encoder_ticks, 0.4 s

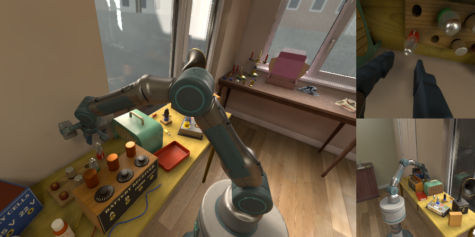R joints -2 32 86 -20 39 40, 732 -33 1107, 40 -21 -89, 43 90 -2, 47. Torso joints 224. Base. Camera 227 395 1645, 19 -81 -56, -95 -29 9
2029,2414,3027,1819,2497,2502,47,224,0,0,2048

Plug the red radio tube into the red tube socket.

2033,2425,3040,1819,2468,2506,47,224,0,0,2048
